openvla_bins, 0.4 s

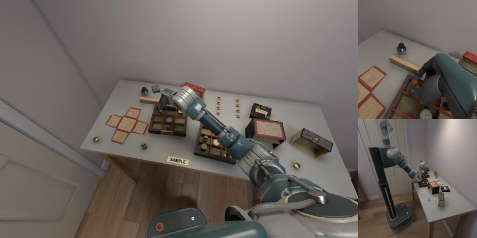R -90 -65 733, -51 48 71, 3 -82 57, 7, tips 15 30 125, 16 61 126, 7 44 69, -10 41 61, -21 40 55. Base. Camera 636, 0 -56 -83

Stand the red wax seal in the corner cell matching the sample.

128 135 139 128 128 128 0 128 128 128 128 128 128 128 128 128 128 128 128 128 128 128 128 128 128
